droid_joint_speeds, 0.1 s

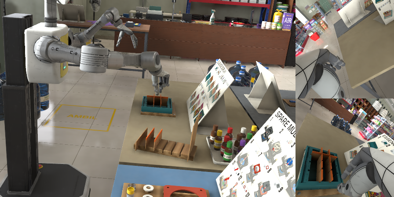R joints 75 73 -75 120 82 -36 14, 632 -167 141, 8 12 -99, 58 80 15, 4, tips 16 36 135, 17 65 136, 7 47 80, -11 43 71. L joints 1 73 34 133 78 -97 32, 453 500 246, 0 0 -100, -100 0 0, 104, tips 9 10 133, 25 -112 135, 7 -113 135, -11 -113 131. Torso joints 632. Base. Camera 446 -1812 655, 7 94 -32, 100 -5 7

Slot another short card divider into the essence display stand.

[-0.11, 0.38, -0.03, 0.12, -0.31, 0.02, 0.59, 0.96, 0.000, 0.000, 0.000, 0.000, 0.000, 0.000, 0.000, 0.000, 0.000, 0.000, 0.000, 0.000, 0.00, 0.00, -0.01, 0.00, -0.01, 0.01, 0.00, 0.00, 0.000, 0.000, 0.000, 0.000, 0.000, 0.000, 0.000, 0.000, 0.000, 0.000, 0.000, 0.000, 0.002, 0.000, 0.000, 0.00]
